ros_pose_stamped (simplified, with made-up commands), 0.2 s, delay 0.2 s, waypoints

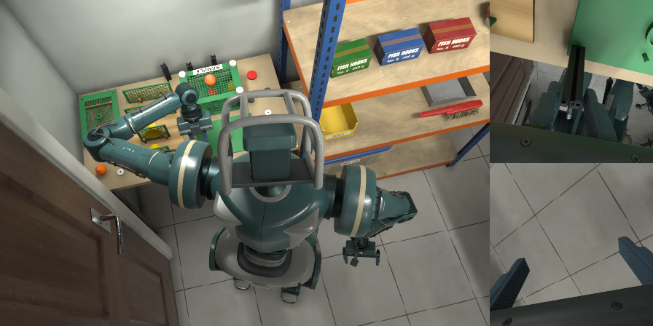R 56 -375 435, -29 -25 -92, -7 97 -24, 110. L 258 279 888, -42 -18 -89, 39 -92 0, 30. Base. Camera -313 -57 2205, 37 12 -92, 19 -98 -5
right_pose: {position: {x: 0.0556, y: -0.3753, z: 0.4348}, orientation: {x: 0.015, y: -0.980, z: 0.125, w: 0.151}}
right_gripper: {position: 0.1100}
left_pose: {position: {x: 0.2580, y: 0.2789, z: 0.8878}, orientation: {x: 0.952, y: 0.196, z: -0.232, w: 0.048}}
left_gripper: {position: 0.0305}
base: {forward: 0.0000, left: 0.0000, turn_left: 0.000}

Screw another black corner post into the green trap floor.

right_pose: {position: {x: 0.0558, y: -0.3754, z: 0.4348}, orientation: {x: 0.015, y: -0.980, z: 0.125, w: 0.151}}
left_pose: {position: {x: 0.2605, y: 0.2813, z: 0.9373}, orientation: {x: 0.953, y: 0.197, z: -0.226, w: 0.046}}
base: {forward: -0.0006, left: 0.0001, turn_left: 0.000}
